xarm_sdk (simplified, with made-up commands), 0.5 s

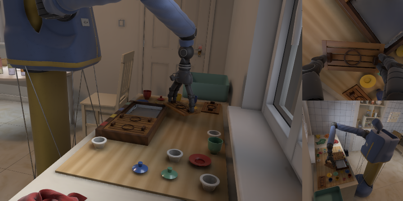R 723 -154 97, -1 2 -100, -64 77 2, 147, tips 0 -86 177, 15 84 178, -15 84 178. Base. Camera 761 -1348 475, -16 94 -30, 98 18 4
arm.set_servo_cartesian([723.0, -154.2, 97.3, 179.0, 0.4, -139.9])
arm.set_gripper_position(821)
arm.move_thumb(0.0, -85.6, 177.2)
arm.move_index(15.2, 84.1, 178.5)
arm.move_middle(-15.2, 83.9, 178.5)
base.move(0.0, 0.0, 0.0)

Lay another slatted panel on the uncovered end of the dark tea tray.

arm.set_servo_cartesian([635.4, -139.0, 102.9, 177.8, 0.0, -118.5])
arm.set_gripper_position(740)
arm.move_thumb(0.0, -75.4, 180.6)
arm.move_index(15.2, 75.0, 180.9)
arm.move_middle(-15.2, 75.7, 181.3)
